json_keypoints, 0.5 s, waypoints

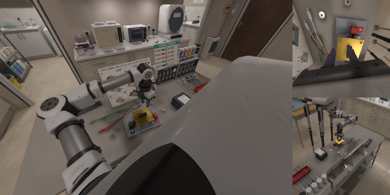R 538 -336 142, 0 -1 -100, -100 0 0, 36. Base. Camera 230 -56 595, 53 -49 -69, -68 -73 0
{"arm": {"points": [537.2, -335.3, 261.5, 565.7, -336.1, 141.7, 509.8, -336.2, 141.4]}, "base": [0.0, 0.0, 0.000]}

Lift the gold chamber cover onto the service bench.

{"arm": {"points": [515.8, -291.8, 249.1, 541.8, -301.3, 129.0, 489.1, -282.5, 129.2]}}
